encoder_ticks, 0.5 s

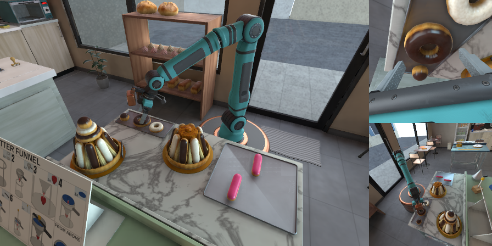R joints 44 -2 119 -4 38 9, 511 -442 830, 28 -33 -90, 76 65 0, 110. Camera 1161 155 1444, -70 -35 -62, -44 90 0
2543,2022,3397,1999,2483,2146,110

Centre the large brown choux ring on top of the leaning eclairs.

2543,2029,3410,1997,2462,2149,110
